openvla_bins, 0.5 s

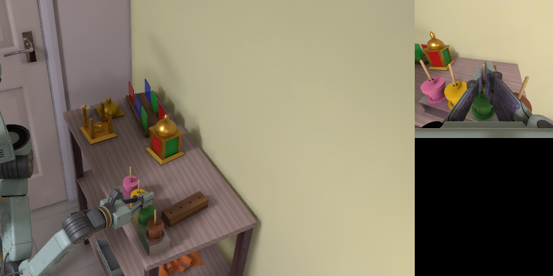R -188 186 1530, 70 -26 67, 69 51 -52, 3. Base. Camera 1288, 8 -76 -64

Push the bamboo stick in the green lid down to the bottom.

127 134 134 127 128 128 0 128 128 128
